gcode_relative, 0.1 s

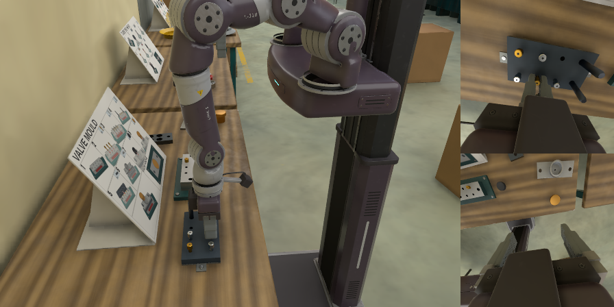R 276 -307 317, 0 0 -100, 0 -100 0, 94. L 342 296 45, 0 0 -100, -2 -100 0, 12. Base. Camera 337 967 658, -6 -86 -51, -100 8 -2

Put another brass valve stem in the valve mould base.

T2 G91 G1 X-0.1 Y-0.6 Z13.1 A0.0 B0.0 C0.0 S0.0
